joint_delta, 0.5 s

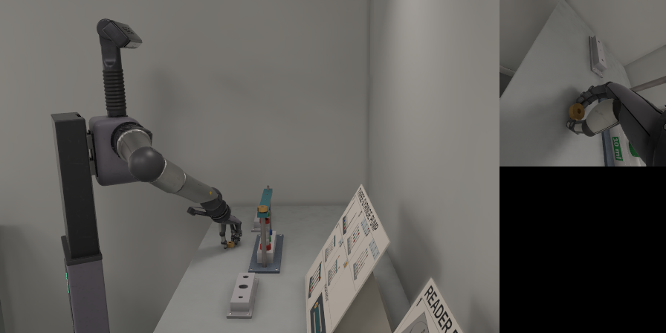R joints 80 100 61 132 -128 -24 16, 331 -245 14, 0 0 -100, 86 51 0, 33, tips 12 17 104, 20 62 105, 5 62 105, -8 34 55. Torso joints 803. Base. Camera -210 -1712 604, 38 90 -21, 92 -40 -4

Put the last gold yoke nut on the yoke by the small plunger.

R501499500499499500501485t500507500i500492500m500491500r500500500 B500500500
